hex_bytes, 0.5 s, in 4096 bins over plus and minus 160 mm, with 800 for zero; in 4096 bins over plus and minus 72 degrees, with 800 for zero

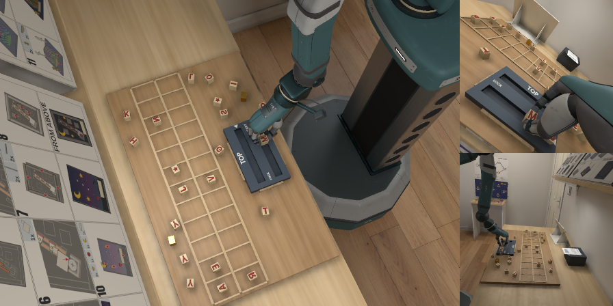R 113 1150 530, 4 100 -9, -92 1 -40, 8, tips 15 30 125, 15 62 126, 7 43 71. Base. Camera 1206, 2 92 39, 100 -2 0

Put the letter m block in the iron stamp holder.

7B67FB8618017EC804FFF800800800800800800800800800800800800
